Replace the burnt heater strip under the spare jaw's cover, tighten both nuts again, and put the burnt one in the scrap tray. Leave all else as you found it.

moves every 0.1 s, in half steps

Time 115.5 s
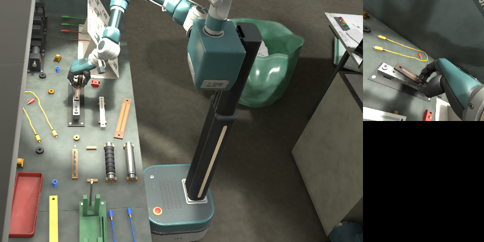C546 R448819589497600500400497499014t515532624i523562625m506562625r490541558l479539553e487735663

R576488543500584502500e489508482
R583498548500590500500r499501499l500501499e486514478
R581498548500592500500
R583498550502592500500
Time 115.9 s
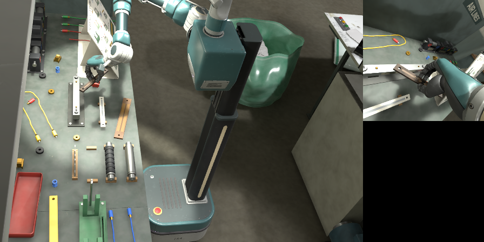C546 R463818598497600501417497556014t515532624i524561625m506561625r490541557l478541551e485738659

R581508548502590500500r500502499l500501500e491522479
R578520546502588500500e490506477
R563540537502572500500e490504475
R542564524502546500500e489526482
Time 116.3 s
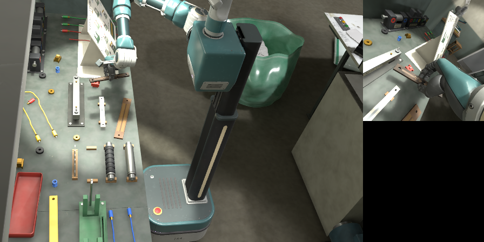C546 R478822608498600503462497592014t515532624i524561625m506561625r490543556l478542551e483741655

R522584511500524498500e493546483
R509586503
R504576499
R504558497
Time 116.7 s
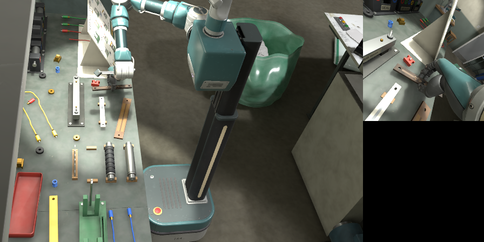C546 R480838609499600503472497596014t515532624i524561625m506561625r490543556l478542551e482750652

R502542498
R502530498e502524502
R502518500e505522503
Re505516505
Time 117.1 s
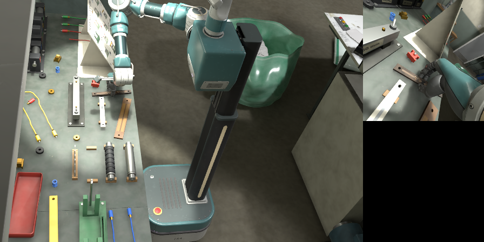C546 R480846609499600503472497596014t515532624i524561625m506561625r490543556l478542551e482756651

hold
hold
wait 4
Rt501512496i499493498m500494498
R502498498t500499500i500499500m500499500
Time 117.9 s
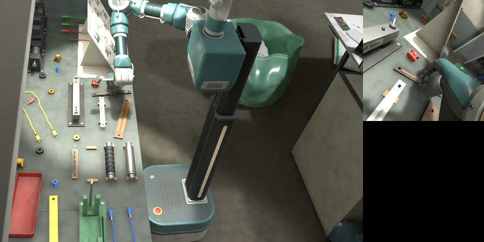C546 R481846609499600503472497596014t515532624i524561625m506561625r490543556l478542551e482756651

Ri500501500m500501500
Rt500499500i500502500m500502500
Rt500499500i500503500m500502500
Rt500498500i500503500m500503500
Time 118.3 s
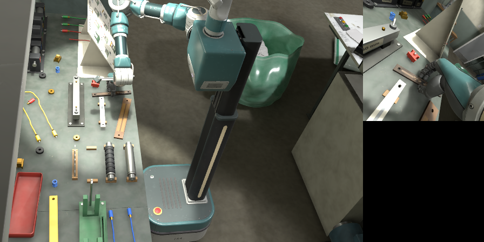C546 R480846609499600503472497596019t515529624i524563626m506564626r490543556l478542551e482756651

Rt500493500i500508500m500508500r500498503l501498502
Rr500497504l500499503
Rr500498507l501498506
hold
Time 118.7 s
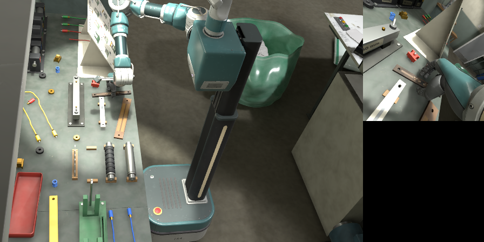C546 R480846609499600503472497596032t515523624i524570626m506571626r490541559l478540554e482756651

Rr500499503l500500503
Ri499500500r500500502l500500502
R502488500r500500502l500500502
R502468500r500500502
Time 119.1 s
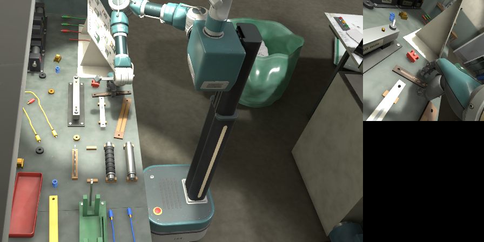C546 R480844609499600503472497596034t515522624i523571626m506571626r490540565l478539559e482756651

R502442498
R502420498
R501408494500494500500
R499402484502482500500
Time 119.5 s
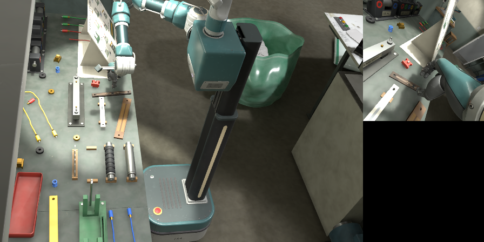C546 R480828609499600502469497595034t515522624i523571626m506571626r490540566l478539559e483747655

R496418462502460500500e492418475
R492446438500436500500e487420458
R490474423500418500500
R491490420500412500500e493480469
